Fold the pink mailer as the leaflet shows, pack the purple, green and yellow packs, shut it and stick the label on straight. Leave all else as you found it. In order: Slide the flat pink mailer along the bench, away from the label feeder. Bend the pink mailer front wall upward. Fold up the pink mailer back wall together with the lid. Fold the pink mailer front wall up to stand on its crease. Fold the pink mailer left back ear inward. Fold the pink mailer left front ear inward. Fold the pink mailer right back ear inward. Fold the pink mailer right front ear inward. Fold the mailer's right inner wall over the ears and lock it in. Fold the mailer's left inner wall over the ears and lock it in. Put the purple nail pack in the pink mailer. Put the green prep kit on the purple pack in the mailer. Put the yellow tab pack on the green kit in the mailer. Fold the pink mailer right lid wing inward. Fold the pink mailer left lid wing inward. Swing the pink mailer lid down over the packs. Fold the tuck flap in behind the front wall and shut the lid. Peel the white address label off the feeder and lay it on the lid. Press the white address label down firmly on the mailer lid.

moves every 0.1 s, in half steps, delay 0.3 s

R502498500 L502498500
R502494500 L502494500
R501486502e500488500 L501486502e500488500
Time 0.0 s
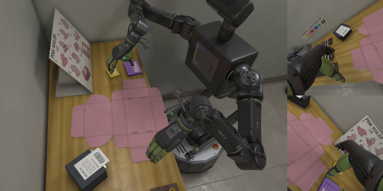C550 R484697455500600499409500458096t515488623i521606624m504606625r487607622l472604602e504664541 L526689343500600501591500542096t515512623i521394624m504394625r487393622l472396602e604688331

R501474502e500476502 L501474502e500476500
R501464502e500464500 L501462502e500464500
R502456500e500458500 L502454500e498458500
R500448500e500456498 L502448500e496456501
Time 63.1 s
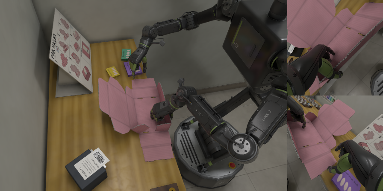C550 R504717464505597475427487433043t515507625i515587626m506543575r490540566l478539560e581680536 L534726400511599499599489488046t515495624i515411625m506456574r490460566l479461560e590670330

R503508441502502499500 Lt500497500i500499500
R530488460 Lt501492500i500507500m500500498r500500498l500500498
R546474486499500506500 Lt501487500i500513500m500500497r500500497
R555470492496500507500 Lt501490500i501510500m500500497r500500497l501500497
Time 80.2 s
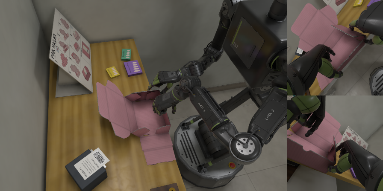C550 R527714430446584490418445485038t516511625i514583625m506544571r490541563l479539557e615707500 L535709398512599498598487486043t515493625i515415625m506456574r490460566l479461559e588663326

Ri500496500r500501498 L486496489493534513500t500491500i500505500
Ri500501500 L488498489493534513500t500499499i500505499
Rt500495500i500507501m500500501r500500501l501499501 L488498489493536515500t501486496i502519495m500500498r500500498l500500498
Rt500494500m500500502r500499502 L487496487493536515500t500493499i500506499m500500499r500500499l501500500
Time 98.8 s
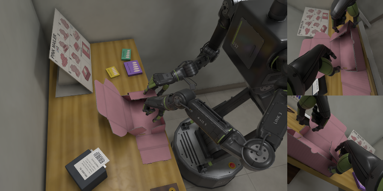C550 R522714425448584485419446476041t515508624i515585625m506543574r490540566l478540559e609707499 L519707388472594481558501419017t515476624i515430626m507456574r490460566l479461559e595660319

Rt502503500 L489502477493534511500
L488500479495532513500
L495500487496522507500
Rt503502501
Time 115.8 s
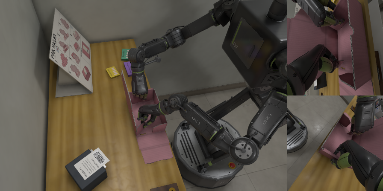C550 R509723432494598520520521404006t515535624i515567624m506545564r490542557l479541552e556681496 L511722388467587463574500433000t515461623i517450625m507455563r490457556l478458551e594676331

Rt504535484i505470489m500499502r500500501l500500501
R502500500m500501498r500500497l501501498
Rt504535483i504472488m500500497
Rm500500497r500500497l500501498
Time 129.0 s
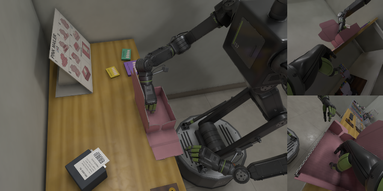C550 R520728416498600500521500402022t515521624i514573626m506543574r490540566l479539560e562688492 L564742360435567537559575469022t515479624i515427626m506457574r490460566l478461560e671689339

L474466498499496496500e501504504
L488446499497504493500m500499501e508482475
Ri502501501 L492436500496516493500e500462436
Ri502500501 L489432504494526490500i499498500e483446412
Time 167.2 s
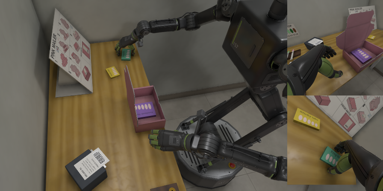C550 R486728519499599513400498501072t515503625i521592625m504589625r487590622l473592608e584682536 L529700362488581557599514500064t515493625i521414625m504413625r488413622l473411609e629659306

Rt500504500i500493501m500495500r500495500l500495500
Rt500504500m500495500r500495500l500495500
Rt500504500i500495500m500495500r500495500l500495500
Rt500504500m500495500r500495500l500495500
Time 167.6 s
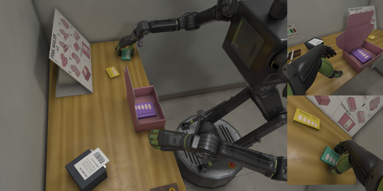C550 R486728519499599513400498502064t515506625i521588625m504583625r487584622l473583609e584682536 L529700362488581557599514500064t515493625i521414625m504413625r488413622l473411609e629659306

Rt500504500m500498500r500495500l500495500
Rt500499500i501495500m500501500r500495500l500495500
Rm500501500r500500499l500495500
Rr500501500l500495500
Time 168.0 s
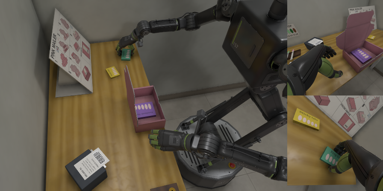C550 R486727519498599513400498502057t515510625i520586625m504578625r487577622l473577609e584682536 L529700362488581557599514500064t515493625i521414625m504413625r488413622l473411609e629659306

Ri500495500r500501500l500495500
Rl500495500
Ri500495500l500495500
Rt500504500i500499500m500499500r500499500l500510500
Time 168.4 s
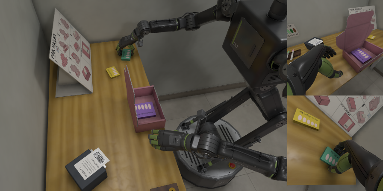C550 R486727519498599513400498502058t515509625i521585625m504578626r487576621l473571609e584682536 L529700362488581557599514500064t515493625i521414625m504413625r488413622l473411609e629659306

Rt500510499i500496500m500497499
Rt501516499i500493500m500495499r500498500
Ri500492500
R506498501t500514499i500490500m500492499r501497499l500499500
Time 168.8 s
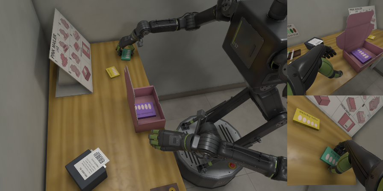C550 R486727519498599513400498502057t515509625i521584625m504578626r487577622l472567609e584682536 L529700362488581557599514500064t515493625i521414625m504413625r488413622l473411609e629659306

R510460502500498498500t499514498m500490498r501496499l500497500
R512418503500494498500i500493499
R512400503500482500500t498515498
R513406497500468500500
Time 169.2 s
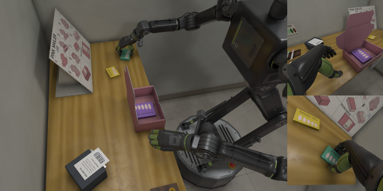C550 R486727519499599513400499502051t517514625i521581625m504579626r487577622l472577609e584682536 L529700362488581557599514500064t515493625i521414625m504413625r488413622l473411609e629659306

R514426485500464500500
R515450471498464500500
R516474458498464500500
R516488448500464500500
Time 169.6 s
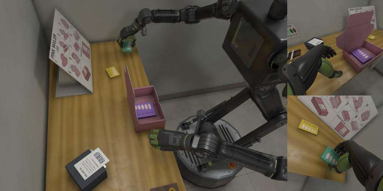C550 R489709519498599513401499488050t516513625i521579625m503577626r488575621l472574609e584674543 L529700362488581557599514500064t515493625i521414625m504413625r488413622l473411609e629659305

R515496442500464500500
R516498440498466500500
R518500440498466500500
R518502440500464500500
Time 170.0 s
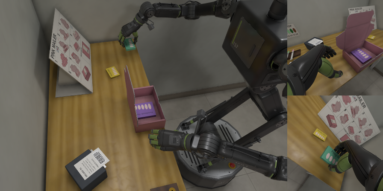C550 R492703510495599512408500462050t516513625i521579625m503577626r488575621l472574609e583670546 L529700362488581557599514500064t515493625i521414625m504413625r488413622l473411609e629659306

R516500440500464502500
R516500440500464500500
R518500440498464500500
R517500442498464500500
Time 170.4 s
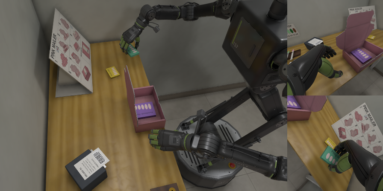C550 R495703497492599510421500439050t516513625i521579625m503577626r488575621l472574609e581671544 L529700362488581557599514500064t515493625i521414625m504413625r488413622l473411609e629659306

R518500440500464500500
R516500440500466500500
R516500440498466500500
R517500442500464500500
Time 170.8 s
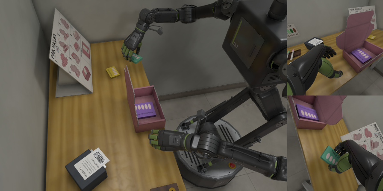C550 R498704484490599507441500419050t516513625i521579625m503577626r488575621l472574609e577673540 L529700362488581557599514500064t515493625i521414625m504413625r488413622l473411609e629659306

R517500442500464502500
R515500442498464501500
R515502442498464500500
R515500446500468500500
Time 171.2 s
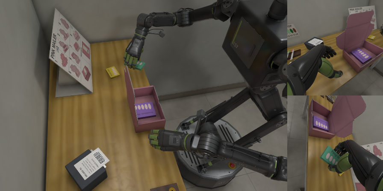C550 R501704471488599505464500407050t516513625i521579625m503577626r488575621l472574609e572675534 L529700362488581557599514500064t515493625i521414625m504413625r488413622l473411609e629659305

R510498467500480500500
R504498491
hold
Rt498516498i500496500m501492498r499498500
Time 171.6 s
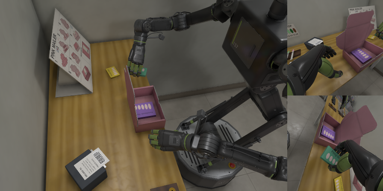C550 R504705458487599501490500400050t516513625i521579625m503577626r488575621l472574609e566676526 L529700362488581557599514500064t515493625i521414625m504413625r488413622l473411609e629659306

hold
R502498500
R505498477500496500500
R513500435500488500500
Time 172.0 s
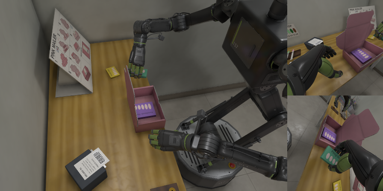C550 R505705456487599501493500400050t515513625i521579625m503577626r488575621l472574609e565676525 L529700362488581557599514500064t515493625i521414625m504413625r488413622l473411609e630659305

R520500406500484500500
R519500398500482502500
R519498398500482502500
R521500400500482500500
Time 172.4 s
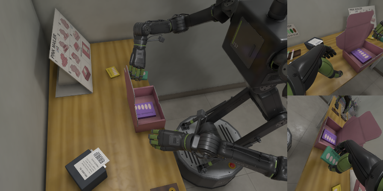C550 R506706450488599500497500400050t515513625i521579625m504578626r487576622l472574609e563677521 L529700362488581557599514500064t515493625i521414625m504413625r488413622l473411609e629659305

R520506404500482500500
R519518410500484500500
R514538431498488501500
R507562469
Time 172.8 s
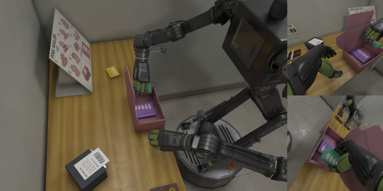C550 R509706427488599499511500401050t515513625i521579625m504578626r487576622l472574609e556679505 L529700362488581557599514500064t515493625i521414625m504413625r488413622l473411609e629659305

R503568497
R503556505
R501532502500500500500t499508499i500497500m501496499r500499500
R501512502t499500500i500499500m500499500r500499500
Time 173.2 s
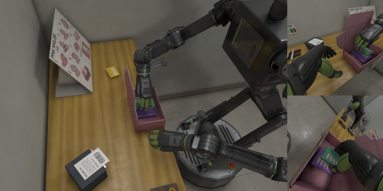C550 R512715412487599498520500402050t515513625i521579625m504578626r487576622l472574609e555681493 L529700362488581557599514500064t515493625i521414625m504413625r488413622l473411609e630659305

Rt500498500i500502500m500502500r500502500l500502500
R501498502t500496500i500505500m500504500r500505500l500505500
Rt500492500i500511500m500512500r500514500l500513500
Rt500493500i500508500m500510500l501513500
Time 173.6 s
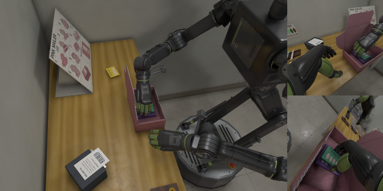C550 R512724412487599498520501402052t515512624i521579625m504578626r487576622l472574609e558683493 L529700362488581557599514500064t515493625i521414625m504413625r488413622l473411609e630659305

Rt500496500i500504500m500506500r501508500
Rl501502500
R503474503t500501500l500502499
R507430504
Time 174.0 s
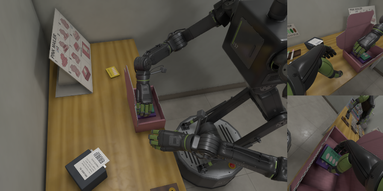C550 R512724412487599498520500402068t515505625i521588626m504588626r487587622l472587609e558683493 L529700362488581557599514500064t515493625i521414625m504413625r488413622l473411609e630659305

R505410522500502500500
R500426553500506498500
R494452581499510494500l499503499
R490476598500514492500
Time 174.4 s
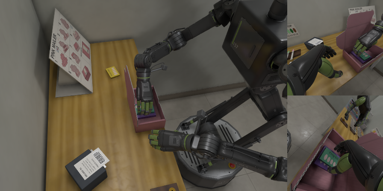C550 R513717412487599498520500402069t515505625i521589626m504589626r488589622l473588609e556682493 L529700362488581557599514500064t515493625i521414625m504413625r488413622l473411609e630659305

R488488604502514492500
R488492604502514492500
R488492604499514494500
R488492604499514494500
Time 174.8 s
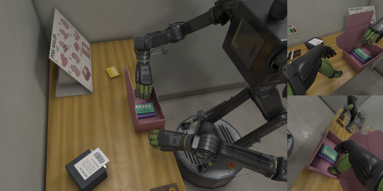C550 R512705428491600498512499401069t515505625i521589626m504589626r488589622l473588610e557679506 L529700362488581557599514500064t515493625i521414625m504413625r488413622l473411609e629659305

R488492606502514492500
R488492606502514492500
R481492584501520496500t500495500i500505500m500505500r500505500l499507498
R466494548502528500500
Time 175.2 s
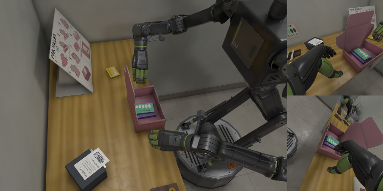C550 R509704451495600499501499400069t515505625i521589626m504589626r488589622l473588609e562676521 L529700362488581557599514500064t515493625i521414625m504413625r488413622l473411609e630659305

R456496521503534503500
R454496514503538503500
R454494514503538503500
R453494516503538505500l500502499
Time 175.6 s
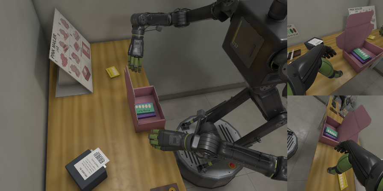C550 R504702468498600500485500401076t515501625i521592626m504592626r488593622l473592608e566673530 L529700362488581557599514500064t515493625i521414625m504413625r488413622l473411609e629659305

R453494516503538505500
R453494516503536505500e491504486
R454494514503536505500
R454496514503538505500
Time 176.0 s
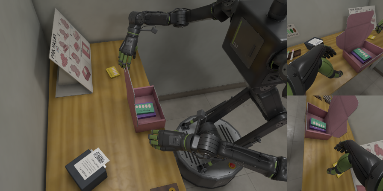C550 R493702472497600503458501409079t515500625i521593626m504594626r488594622l472593608e565672529 L529700362488581557599514500064t515493625i521414625m504413625r488413622l473411609e629659306

R455494516503536505500
R455494516503536505500
R453498516503538505500
R454508514503538505500
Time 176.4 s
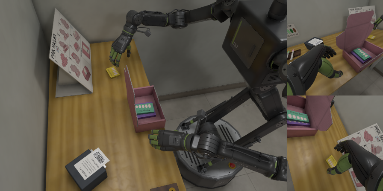C550 R483701475495600506434501425079t515500625i521593626m504594626r488594622l473592608e562672526 L529700362488581557599514500064t515493625i521414625m504413625r488413622l473411609e629659305

R462534512503530505500
R478572507503518503500
R493574504501508502500
R500536502
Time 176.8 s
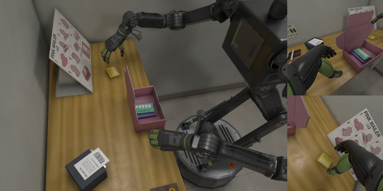C550 R472701479494599510416500446079t515500625i521593626m504594626r488594622l473592608e559672522 L529700362488581557599514500064t515493625i521414625m504413625r488413622l473411609e630659305

hold
R502496500500500500500
hold
R502508500
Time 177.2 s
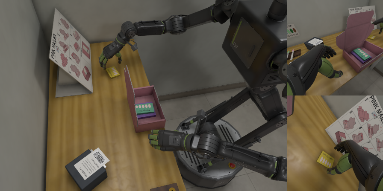C550 R468714480493599511411499454079t515500625i521593626m504594626r488594622l473592608e560676519 L529700362488581557599514500064t515493625i521414625m504413625r488413622l473411609e630659305

R502526500
R502540500
R502544500
R502544499
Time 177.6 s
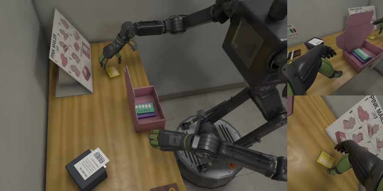C550 R468714480493599511411499454079t515500625i521593626m504594626r488594622l473592608e560676518 L529700362488581557599514500064t515493625i521414625m504413625r488413622l473411609e630659305

R502544500
R502532500
R502514500
hold
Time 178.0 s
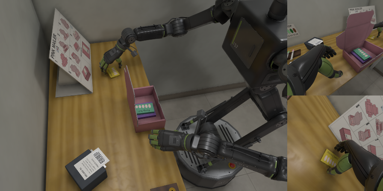C550 R468724480493599511411500454079t515500625i521593626m504594626r488594622l473592608e562679516 L529700362488581557599514500064t515493625i521414625m504413625r488413622l473411609e630659305

hold
Rt500504500i500496500m500496500r500495500l500494501
hold
Rt500504500i500495500m500496500l499495501
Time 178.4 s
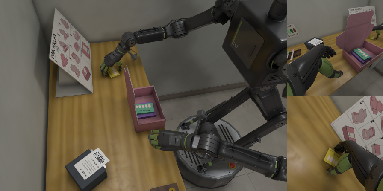C550 R468728480493599511411499454079t515500625i521593626m504594626r488594622l473592608e562680516 L529700362488581557599514500064t515493625i521414625m504413625r488413622l473411609e630659305

Rt500504500i500495500m500495500r500495500l499500499
Rt500504500i500495500m500495500r500495500l499503498
Rt500504500i500494500m500495499r500495500l499504498
Rt500504500i500494500m500495499r500495500l499504498
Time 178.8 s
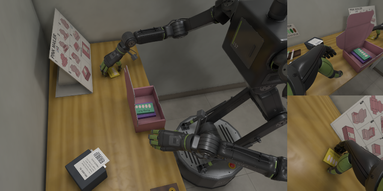C550 R468728480493599511411499454072t515503625i521591625m504590626r488589622l473583611e562680515 L529700362488581557599514500064t515493625i521414625m504413625r488413622l473411609e629659305

Rt501504500i500494500m500495500r500495500l499503498
Rt501504500i501494500m500495500r500495500l499508498
Rt501504500i501494500m500495500r500495500
Rt500505500i500494500m500495500r500495500
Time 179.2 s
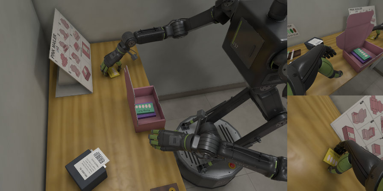C550 R468728480493599511411499454063t514507624i520587625m504583625r488583622l473583611e562680515 L529700362488581557599514500064t515493625i521414625m504413625r488413622l473411609e629659305

Rt500505500i500494500m500495500r500495500
Rt500500499i500494500m500501500r500495500
Rt500499500m500501500r500499500
Ri500495500r500501500
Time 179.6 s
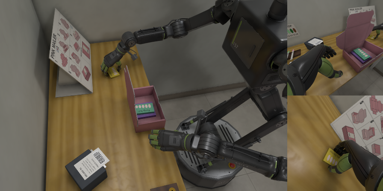C550 R468728480493599511411499454055t515510624i521583625m504578625r488577622l472590609e562680515 L529700362488581557599514500064t515493625i521414625m504413625r488413622l473411609e629659305

Rt500501500i500495500
hold
Ri500495500
hold
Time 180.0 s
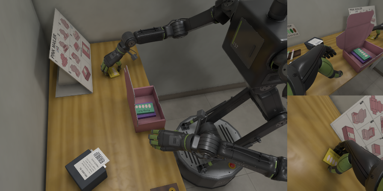C550 R468728480493599511411499454055t515509624i521579625m504578625r488576622l472590609e562680515 L529700362488581557599514500064t515493625i521414625m504413625r488413622l473411609e629659305

Rt500503500i500499500m500499500r500499500
Rt500509500i500498500m500498500
Rt500514499i500495499m500497499r500498499
Rt501516499i500492499m500496499r500497499
Rt500514499
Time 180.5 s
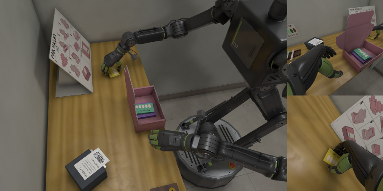C550 R468728480493599511411498454054t515509624i521578625m504578625r488576622l472590609e562680515 L529700362488581557599514500064t515493625i521414625m504413625r488413622l473411609e630659305

R505478503t500514498i500490499m500494499r500498500
R509436504500498498500
R513400505500490500500
R520392503500478500500
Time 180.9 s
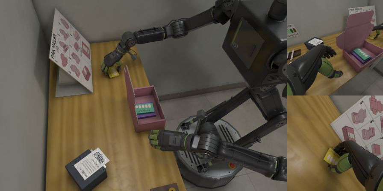C550 R468728480493599511411499454050t516513624i521578625m504578625r487576621l472590609e562680515 L529700362488581557599514500064t515493625i521414625m504413625r488413622l473411609e629659305

R537410498500470500500
R563440492500466500500
R585468487500464500500
R599486482499464498500
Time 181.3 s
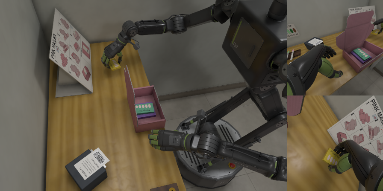C550 R471710480492599511415499447049t515512624i521577625m504577625r487575621l472590609e561675521 L529700362488581557599514500064t515493625i521414625m504413625r488413622l473411609e630659305

R597496479499464498500
R585500477500464500500
R566502472500464500500
R545504467499464498500
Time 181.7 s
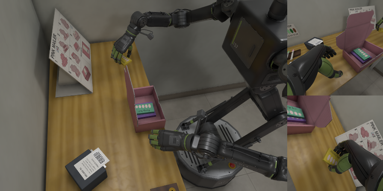C550 R488702477490599509432499426049t515512624i521577625m504577625r487575621l472590609e568674531 L529700362488581557599514500064t515493625i521414625m504413625r488413622l473411609e630659305

R527504465499464498500
R515504462500464500500
R509504463500464500500
R507504463498464500500
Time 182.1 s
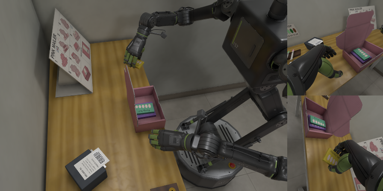C550 R502703471488599506455500411049t515512624i521577625m504577625r487575621l472590609e573674536 L529700362488581557599514500064t515493625i521414625m504413625r488413622l473411609e629659305

R505506462498464500500
R505506462500464500500
R504502472500472500500
R503500488500486500500
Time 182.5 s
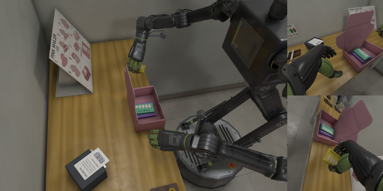C550 R504704462487599502481500402049t515512624i521577625m504577625r487575621l472590609e568675530 L529700362488581557599514500064t515493625i521414625m504413625r488413622l473411609e629659305

hold
hold
hold
hold
